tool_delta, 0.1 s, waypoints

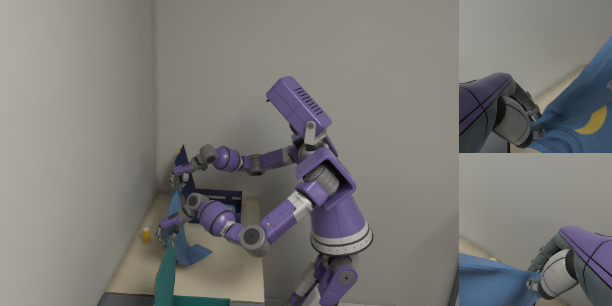R -210 763 1692, -19 98 1, -98 -19 5, 0, tips 16 41 123, 21 56 125, 4 56 125, -12 51 122. L -215 868 1417, -10 99 1, 99 10 -4, 3, tips 16 -40 123, 21 -58 125, 4 -58 125, -12 -54 121. Base. Camera 1008, 1 32 95, 100 -4 0

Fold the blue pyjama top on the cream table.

R500500500500500500499t500511496i499492497m499498499r500501500 L489496475500500500497t501492498i500507497m499502499r500501500 B500500500
